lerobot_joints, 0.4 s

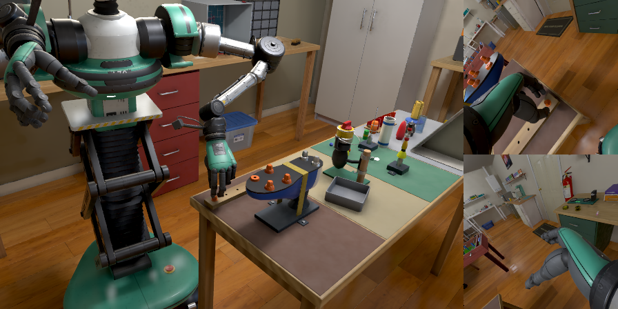R joints 62 64 -35 133 -141 78 -60, 527 -187 409, 63 56 -54, 70 -72 6, 96, tips 15 -12 123, 21 106 124, 4 106 125, -13 107 122, -28 104 102. L joints 75 70 -102 134 25 -57 73, 386 167 51, -1 -1 -100, -98 21 1, 29, tips 15 -25 125, 24 -69 125, 6 -70 125, -10 -40 66, -21 -39 60. Torso joints 268. Base. Camera 1136 -254 614, -75 47 -46, 51 86 5
{"right_j1.pos": 61.5, "right_j2.pos": 64.4, "right_j3.pos": -35.2, "right_j4.pos": 133.5, "right_j5.pos": -140.9, "right_j6.pos": 77.8, "right_j7.pos": -59.7, "right_grip.pos": 100, "right_thumb_x.pos": 15.0, "right_thumb_y.pos": -12.0, "right_thumb_z.pos": 123.1, "right_index_x.pos": 21.1, "right_index_y.pos": 105.6, "right_index_z.pos": 124.2, "right_middle_x.pos": 4.0, "right_middle_y.pos": 106.3, "right_middle_z.pos": 125.3, "right_ring_x.pos": -12.5, "right_ring_y.pos": 106.7, "right_ring_z.pos": 121.6, "right_little_x.pos": -28.1, "right_little_y.pos": 104.4, "right_little_z.pos": 102.2, "left_j1.pos": 74.9, "left_j2.pos": 70.1, "left_j3.pos": -102.1, "left_j4.pos": 134.3, "left_j5.pos": 25.4, "left_j6.pos": -56.8, "left_j7.pos": 73.3, "left_grip.pos": 30, "left_thumb_x.pos": 15.1, "left_thumb_y.pos": -25.0, "left_thumb_z.pos": 124.6, "left_index_x.pos": 24.2, "left_index_y.pos": -68.5, "left_index_z.pos": 125.3, "left_middle_x.pos": 6.2, "left_middle_y.pos": -69.7, "left_middle_z.pos": 125.4, "left_ring_x.pos": -9.9, "left_ring_y.pos": -39.9, "left_ring_z.pos": 65.8, "left_little_x.pos": -21.0, "left_little_y.pos": -38.8, "left_little_z.pos": 59.8, "t1.pos": 267.6, "forward.pos": 0.0, "left.pos": 0.0, "turn_left.pos": 0.0}

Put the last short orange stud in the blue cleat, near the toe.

{"right_j1.pos": 61.5, "right_j2.pos": 64.4, "right_j3.pos": -35.2, "right_j4.pos": 133.5, "right_j5.pos": -140.9, "right_j6.pos": 77.8, "right_j7.pos": -59.7, "right_grip.pos": 100, "right_thumb_x.pos": 14.9, "right_thumb_y.pos": -12.0, "right_thumb_z.pos": 123.1, "right_index_x.pos": 21.1, "right_index_y.pos": 105.6, "right_index_z.pos": 124.3, "right_middle_x.pos": 3.9, "right_middle_y.pos": 106.3, "right_middle_z.pos": 125.3, "right_ring_x.pos": -12.6, "right_ring_y.pos": 106.7, "right_ring_z.pos": 121.6, "right_little_x.pos": -28.1, "right_little_y.pos": 104.3, "right_little_z.pos": 102.2, "left_j1.pos": 72.4, "left_j2.pos": 68.6, "left_j3.pos": -102.7, "left_j4.pos": 132.2, "left_j5.pos": 22.0, "left_j6.pos": -55.6, "left_j7.pos": 75.1, "left_grip.pos": 13, "left_thumb_x.pos": 14.8, "left_thumb_y.pos": -34.1, "left_thumb_z.pos": 124.6, "left_index_x.pos": 24.2, "left_index_y.pos": -60.0, "left_index_z.pos": 125.3, "left_middle_x.pos": 6.1, "left_middle_y.pos": -60.4, "left_middle_z.pos": 125.8, "left_ring_x.pos": -9.9, "left_ring_y.pos": -39.9, "left_ring_z.pos": 65.3, "left_little_x.pos": -20.8, "left_little_y.pos": -38.7, "left_little_z.pos": 59.9, "t1.pos": 267.6, "forward.pos": 0.0, "left.pos": 0.1, "turn_left.pos": 0.0}
